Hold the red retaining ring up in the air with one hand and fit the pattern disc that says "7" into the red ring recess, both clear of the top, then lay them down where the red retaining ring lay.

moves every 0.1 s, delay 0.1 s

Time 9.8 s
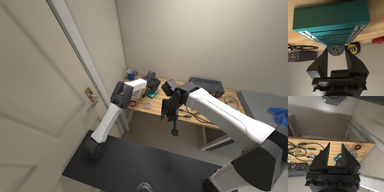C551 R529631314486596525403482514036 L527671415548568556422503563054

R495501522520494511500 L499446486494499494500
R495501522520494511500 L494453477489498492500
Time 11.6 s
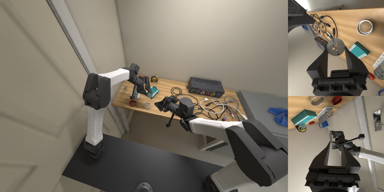C551 R520632346436510576429454446036 L511639369577564499437576515054

R491502510 L494487485492499496500
R494499508503499502500
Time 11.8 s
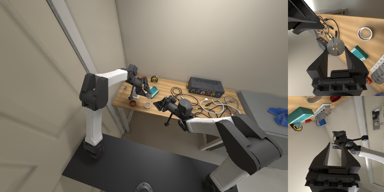C551 R518634347434505575432455443036 L510637365579561496440579509054

R497497506502499502500 L497493494
hold
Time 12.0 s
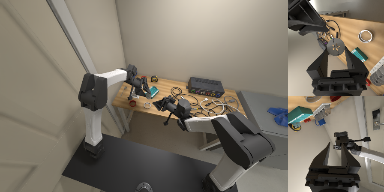C551 R517634348433503575432455442036 L509637364580560494441580507054

hold
hold
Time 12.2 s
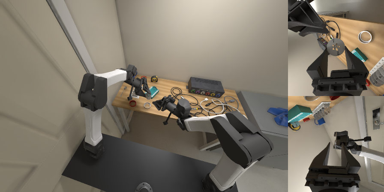C551 R517634349433502574433455441036 L509637364580560494440580506054

R496498506503499501500
R494498510506499502488
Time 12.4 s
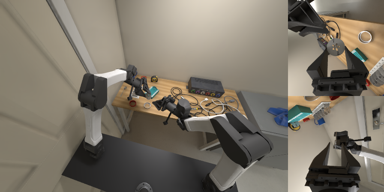C551 R517634349433502574433455441036 L509637364580560494440580506054

R490498517509499502500
R486499521511499502500
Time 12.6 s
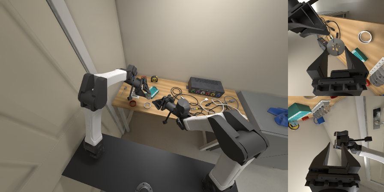C551 R516634350433499574433456439026 L509637364580560494440580506054

R483499522509499501500
R482499519506499500500
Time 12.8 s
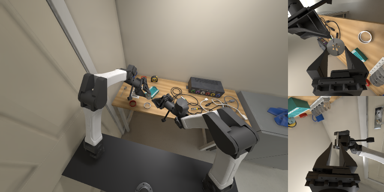C551 R514634354433494574434459437024 L509637364580560494440580506054

R485499514
R488500510
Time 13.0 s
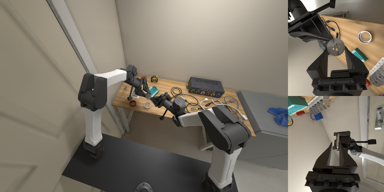C551 R511634357432492573434461435024 L509637364580560494440580506054

R492503507
hold
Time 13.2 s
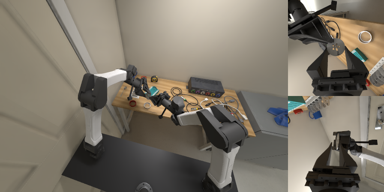C551 R510633358432491573435462435024 L509637364580560494440580506054

hold
hold
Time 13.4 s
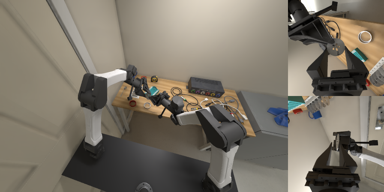C551 R509633359432491573435462434024 L509637364580560494440580506054

hold
R498505502499500499476
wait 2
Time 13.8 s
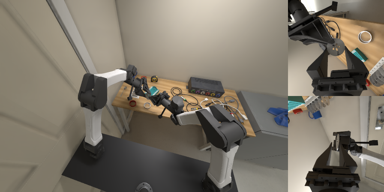C551 R509633359432491573435462434020 L509637364580560494440580506054

hold
hold
